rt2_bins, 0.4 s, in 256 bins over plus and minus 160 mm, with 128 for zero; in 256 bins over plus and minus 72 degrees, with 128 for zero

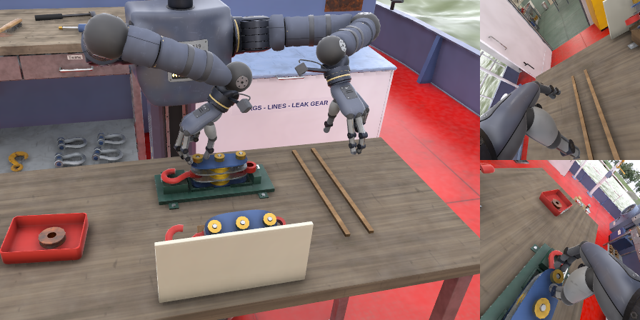R 413 -58 96, 0 0 -100, 1 -100 0, 30, tips 14 24 124, 24 69 125, 7 69 125, -10 41 65, -22 39 57. L 511 292 143, 2 0 -100, -99 -13 -2, 96, tips 16 12 123, 24 -106 124, 7 -106 126, -10 -40 66, -21 -39 60. Base. Camera 1387 -341 734, -78 32 -54, 35 93 4

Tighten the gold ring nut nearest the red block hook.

0 128 128 128 128 128 207 176 128 128 128 128 128 128 128 128 128 128 128 128 128 128 130 128 128 128 128 128 128 0 128 128 128 128 128 128 128 128 128 128 128 128 128 128 128 128 128 128
